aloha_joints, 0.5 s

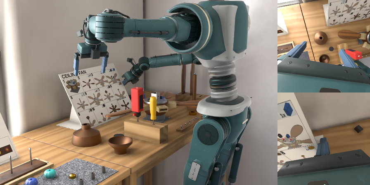R joints 48 29 -59 68 22 -44 46, 684 -229 916, 75 0 -66, 0 -100 0, 0. L joints 103 74 -101 119 87 -71 20, 446 297 1102, 31 -15 -94, -42 -91 0, 110. Torso joints 504. Base. Camera -552 1388 1358, 55 -80 -23, -82 -57 -1
[1.792, 1.294, -1.757, 2.069, 1.518, -1.233, 0.352, 1.00, 0.844, 0.513, -1.030, 1.182, 0.376, -0.764, 0.809, 0.00, 0.504, 0.000, 0.000, 0.000]

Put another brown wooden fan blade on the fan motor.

[1.792, 1.294, -1.757, 2.069, 1.518, -1.233, 0.352, 1.00, 0.845, 0.444, -1.028, 1.175, 0.315, -0.809, 0.849, 0.00, 0.504, 0.000, 0.000, 0.000]
